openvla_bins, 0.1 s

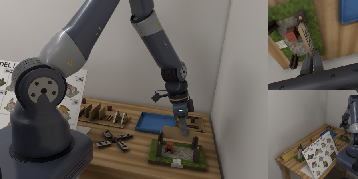R 181 151 857, 21 94 27, 16 -31 94, 5. Base. Camera 1305, 6 -95 -32

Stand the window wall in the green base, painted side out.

128 134 130 128 128 128 0 128 128 128
